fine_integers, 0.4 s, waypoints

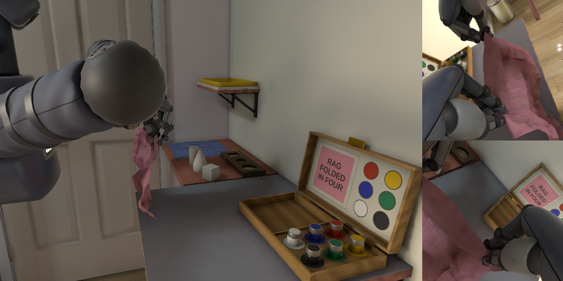R 380 -77 1027, 2 0 -100, 96 29 1, 0, tips 14 42 126, 25 49 125, 6 54 127, -10 43 56, -22 42 51. L 376 89 1028, 0 0 -100, -25 97 0, 0, tips 14 -40 125, 24 -50 126, 6 -51 125, -10 -43 56, -22 -42 51. Base. Camera 307 -790 1216, 28 92 -26, 96 -29 0
37990,-7651,102718,18690,25105,153,0,1381,4194,12574,2523,4874,12525,594,5355,12702,-1023,4318,5594,-2181,4171,5066,37624,8887,102773,3944,-31150,17,0,1439,-3958,12511,2385,-5039,12571,616,-5112,12504,-980,-4252,5608,-2195,-4174,5066,0,0,0

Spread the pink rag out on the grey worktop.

37448,-7232,103780,19065,24972,-27,0,1702,6583,11699,2159,4020,12222,528,4190,12110,-1049,4311,5561,-2109,4089,5144,37393,9407,103795,4052,-31127,8,0,1691,-6034,11669,2085,-4030,12159,543,-4285,12083,-990,-4206,5639,-2153,-4155,5090,7,0,-1
